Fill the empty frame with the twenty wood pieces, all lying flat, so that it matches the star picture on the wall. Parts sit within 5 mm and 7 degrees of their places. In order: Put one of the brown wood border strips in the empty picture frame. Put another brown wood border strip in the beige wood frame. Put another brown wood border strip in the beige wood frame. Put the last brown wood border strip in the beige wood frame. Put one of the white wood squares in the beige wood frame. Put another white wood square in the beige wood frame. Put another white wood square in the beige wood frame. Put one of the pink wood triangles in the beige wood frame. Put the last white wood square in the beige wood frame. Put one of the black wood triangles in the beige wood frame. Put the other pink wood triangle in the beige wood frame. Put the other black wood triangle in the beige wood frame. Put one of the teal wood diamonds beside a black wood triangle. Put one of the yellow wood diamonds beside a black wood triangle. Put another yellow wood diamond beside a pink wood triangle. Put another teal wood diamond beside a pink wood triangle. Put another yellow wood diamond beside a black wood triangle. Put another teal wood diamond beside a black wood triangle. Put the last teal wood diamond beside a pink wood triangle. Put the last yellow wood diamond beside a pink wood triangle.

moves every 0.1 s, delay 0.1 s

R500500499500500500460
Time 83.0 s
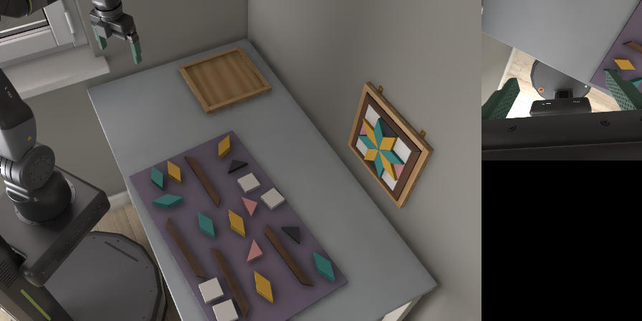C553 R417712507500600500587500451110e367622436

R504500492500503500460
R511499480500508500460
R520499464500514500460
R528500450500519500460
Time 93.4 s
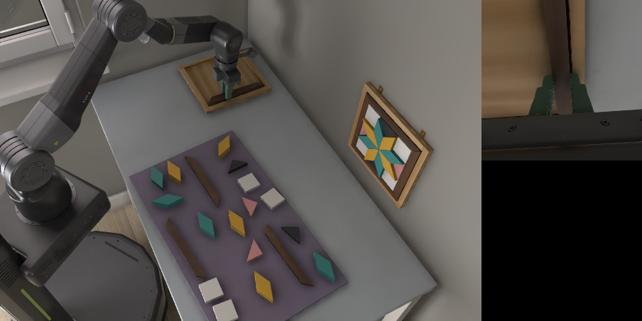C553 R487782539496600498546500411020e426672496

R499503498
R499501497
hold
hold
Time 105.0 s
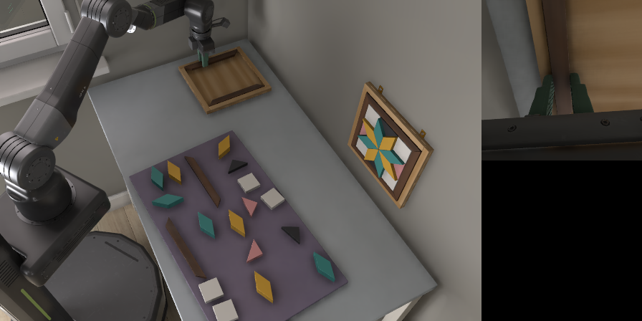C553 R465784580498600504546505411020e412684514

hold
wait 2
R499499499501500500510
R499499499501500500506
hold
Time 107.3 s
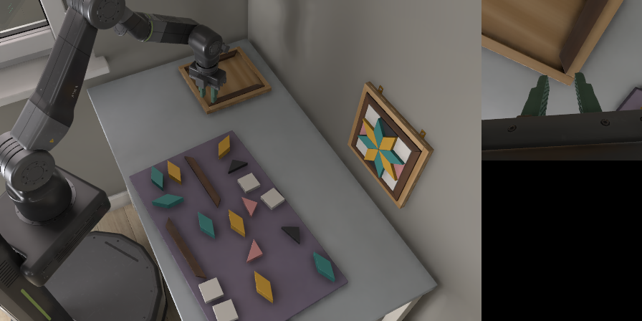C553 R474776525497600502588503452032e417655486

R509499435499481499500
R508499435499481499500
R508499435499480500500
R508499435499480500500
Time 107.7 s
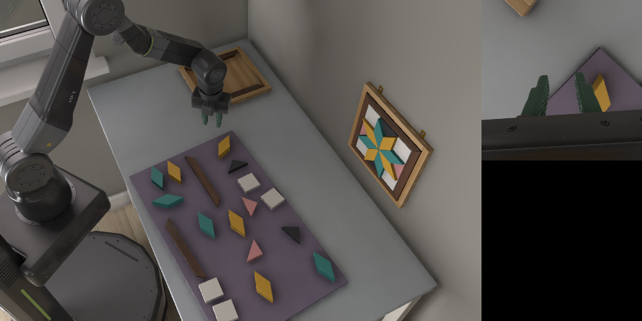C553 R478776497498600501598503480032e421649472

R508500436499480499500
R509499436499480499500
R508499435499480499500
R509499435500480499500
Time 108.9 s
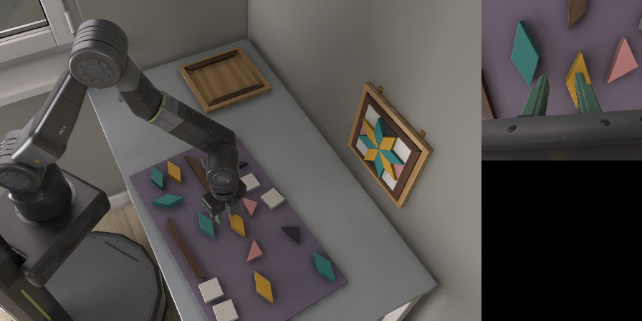C553 R491776413500600500577500564032e433647429

R504499467500490499500
R503499480499494500500
R501500491499497500500
R500500498
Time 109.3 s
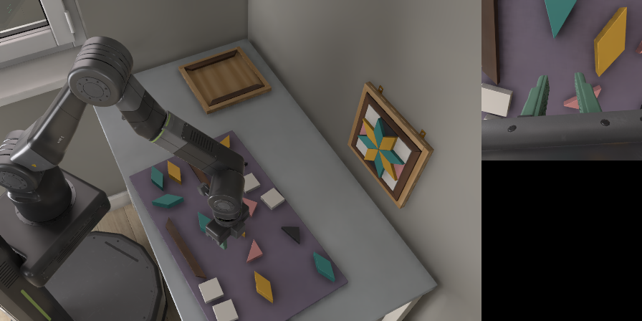C553 R493776397500600500565500576032e435649421

hold
hold
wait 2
R499500501
R498500502
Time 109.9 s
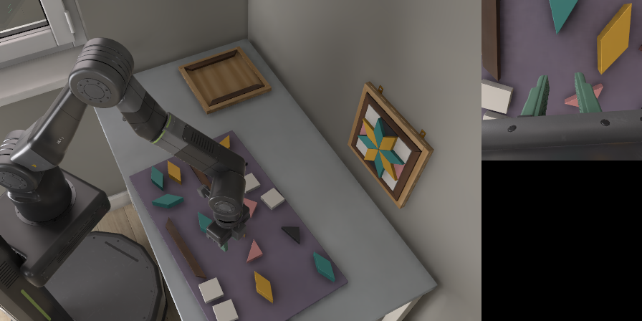C553 R493776397500600500564500576032e435649420

hold
hold
hold
B502503496
B506512483
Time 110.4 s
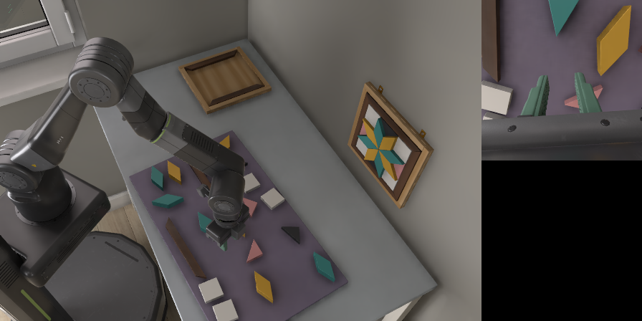C553 R493776397500600500565500576032e435649421

R499499501 B512524465
B518535449
B522542440
B524543437
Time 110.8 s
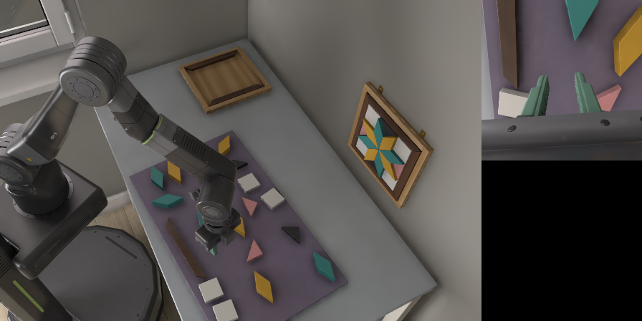C553 R485776393500600500571500570032e429648422

B522540441
B518533451
B512523466
B505510484
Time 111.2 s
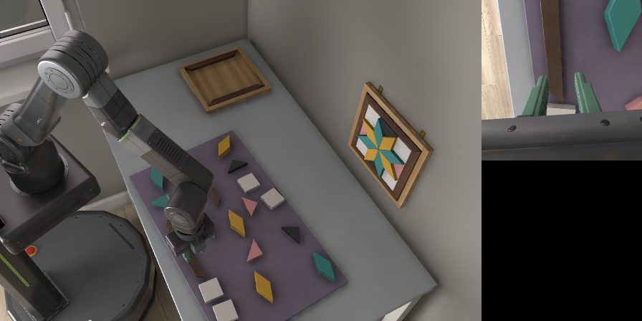C553 R469776388500600500582500557032e420649426

hold
hold
hold
hold
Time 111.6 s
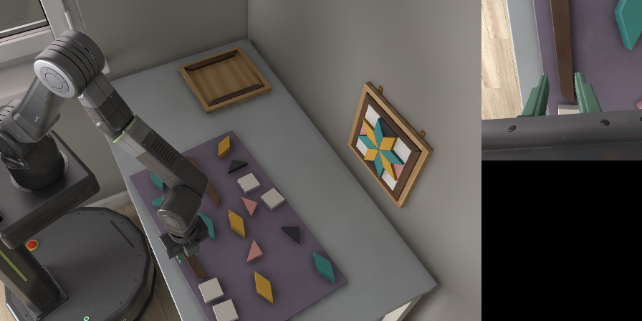C553 R467776387500600500584500554032e418649426

R500505503
R501510503
R501508502500499500500
hold
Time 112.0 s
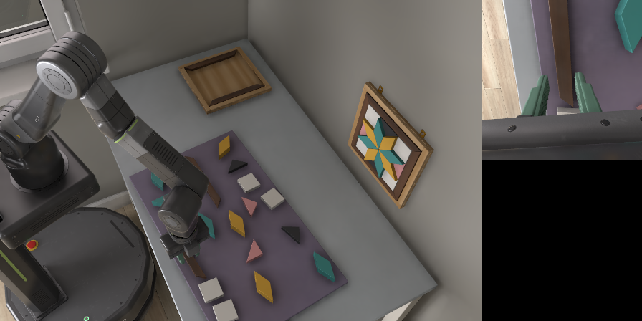C553 R467778388500600500584500554032e420650426

hold
hold
R498507504
R496513507
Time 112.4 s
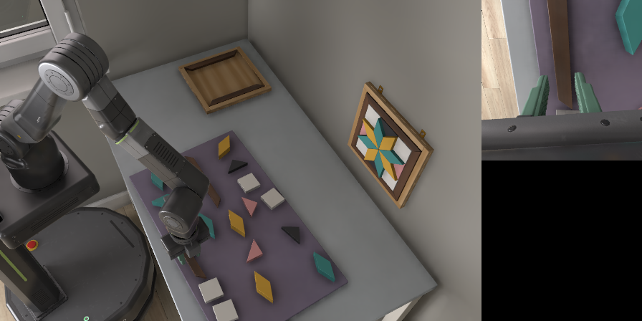C553 R468779388500600500584500555032e420650426

R497513506500501500500
R498508502
R499504501
hold
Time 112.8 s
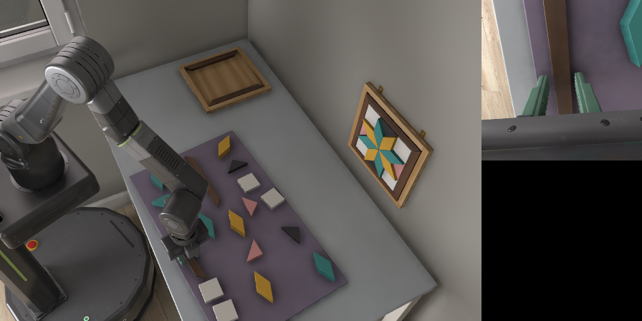C553 R467784390500600500584500554032e422652426

hold
R499499500500500500468
hold
hold
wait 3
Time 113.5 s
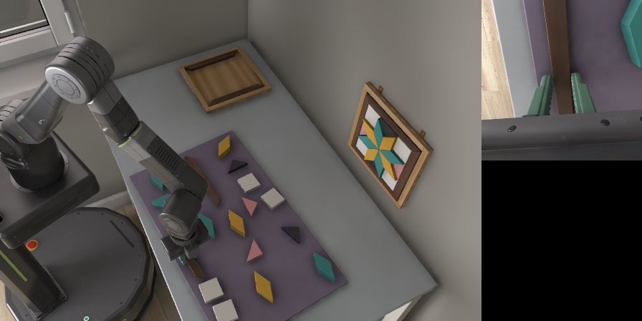C553 R467784390500600500584500554021e422653426

hold
hold
R500485502
R501472507
R507472529
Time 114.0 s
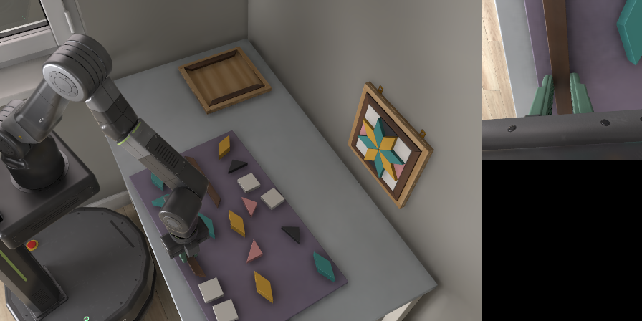C553 R467780390500600500584500554020e421651427

R513482552
R517491564500501500500
R518497566
R518500566500501500500
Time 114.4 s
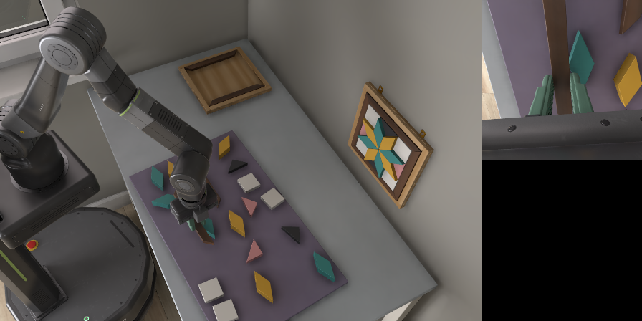C553 R473774412500600499585500553020e418645439

R518500567
R518499567501501500500
R518499566
R518500566501501500500
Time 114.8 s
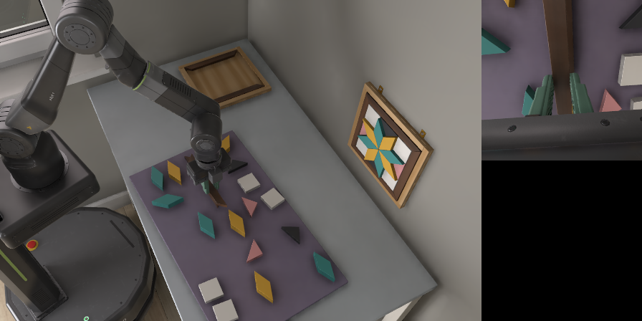C553 R481774441500600499585501552020e420646455

R518500566
R517499566500501499500
R517499566501502499500
R517500566
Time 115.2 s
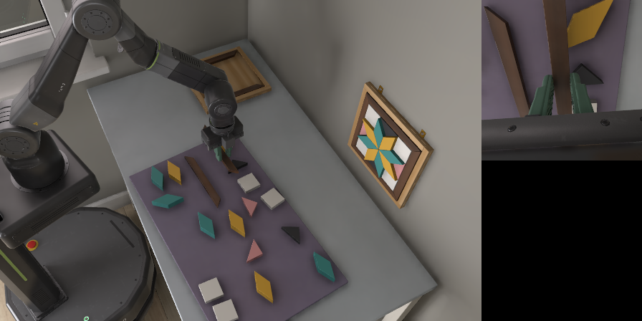C553 R488774470500600499586500551020e423649470

R518500566501501500500
R518499566
R517499566500501500500
R517499566
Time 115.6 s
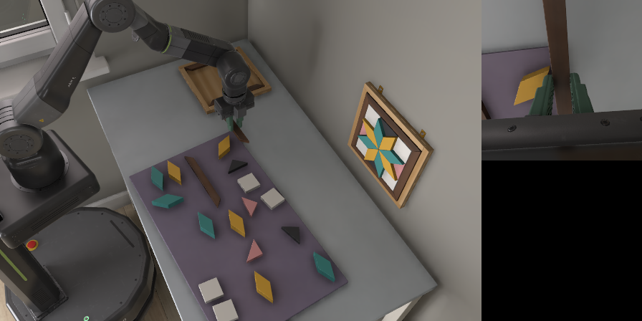C553 R496774499500600500587500550020e425655485

R517499566501501499500
R517499565501501499500
R517499565501501500500
R518500566501501500500
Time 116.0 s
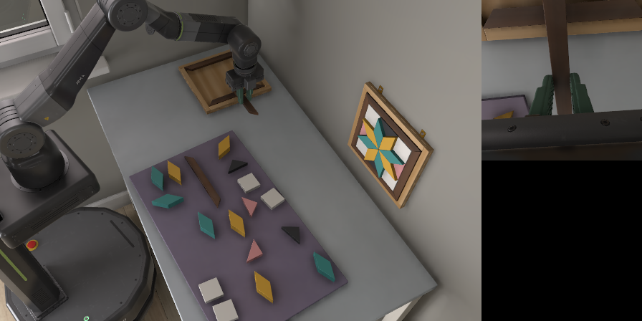C553 R504774528500600499588500548020e428666500

R517500564
R515500557500501499500
R512500547
R508502532501501500500
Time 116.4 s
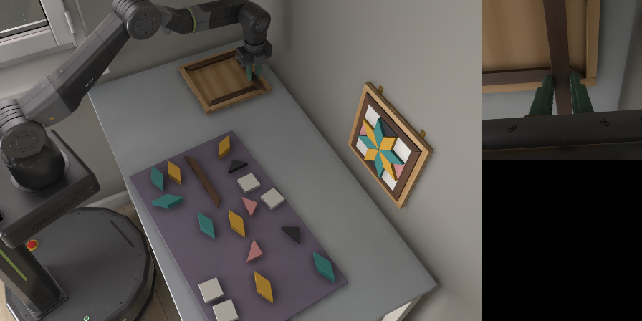C553 R510774552500600499588500547020e431684514

R505504518
R502503508
hold
R499499499
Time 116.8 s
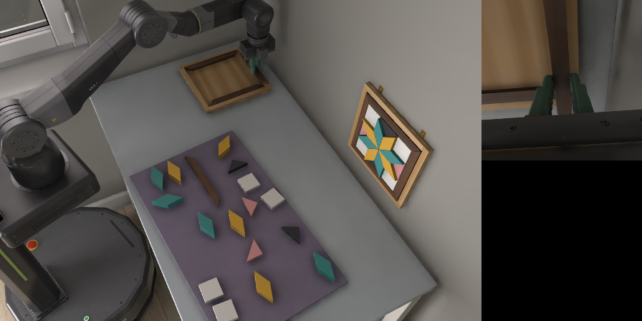C553 R513776562500600500589500546020e433695519

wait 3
R499499499
R499499498
hold
hold
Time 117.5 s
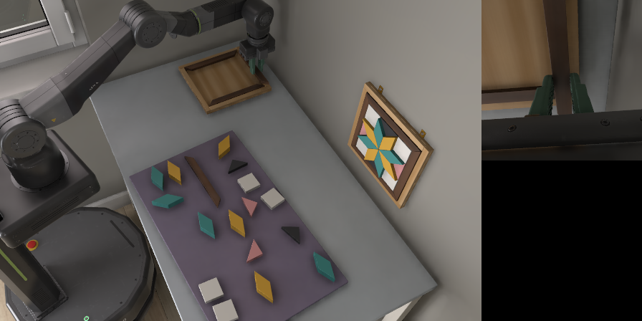C553 R513776561500600500589500546020e433695519

hold
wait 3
R494507510
R490514520
R492514516
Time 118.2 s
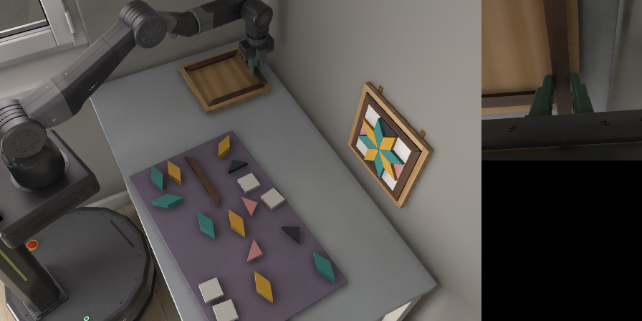C553 R511778564500600500589500546020e433696520

R496509505
R497504498
R496502497
R497502498
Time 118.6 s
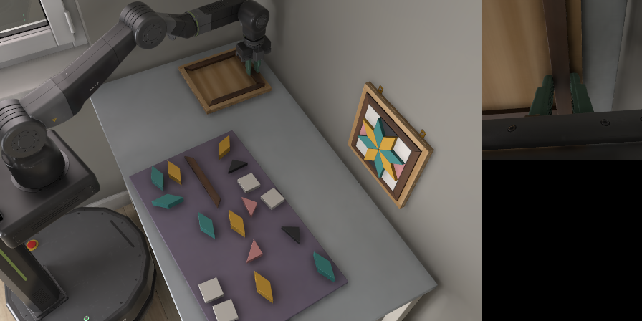C553 R510782567500600500589500546020e432699522

R498504499
R500504500500500500500
R501502500
hold
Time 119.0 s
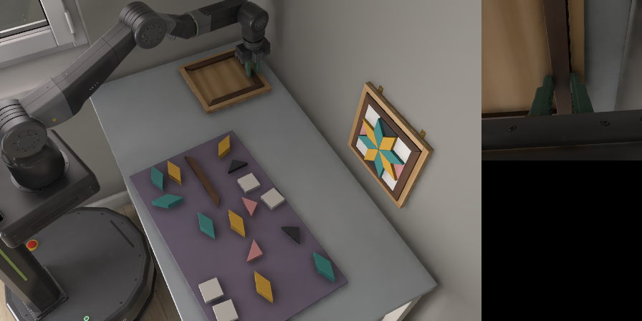C553 R509784567500600500588500547020e432699522

hold
hold
R499499500500500500510
R499499500500500500506
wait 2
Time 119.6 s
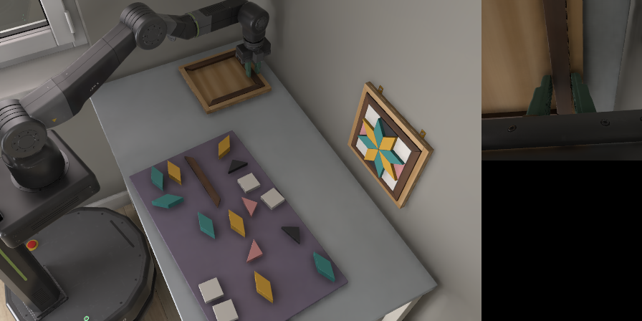C553 R510784567500600500588500547024e432700522

hold
hold
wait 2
R498487496
R496476489
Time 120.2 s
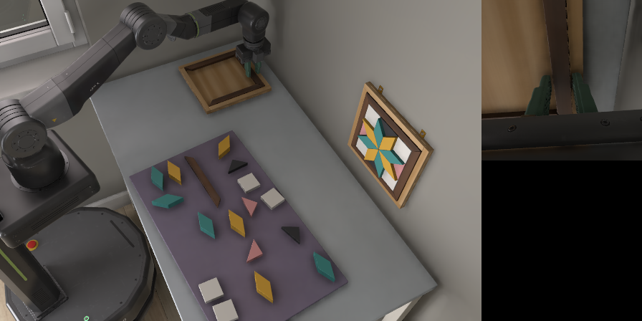C553 R510784567500600500588500547026e432700522

R491477469
R486487449500499500506
R483494438
R482497437500499500500
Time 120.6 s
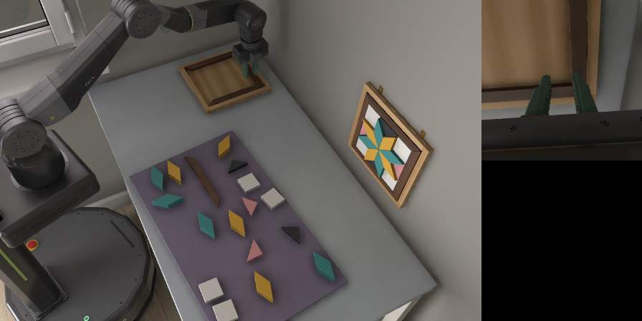C553 R507776554500600500588500547026e430682515

R482499437
R482499437499499500500
R482499437499499500500
R482499437
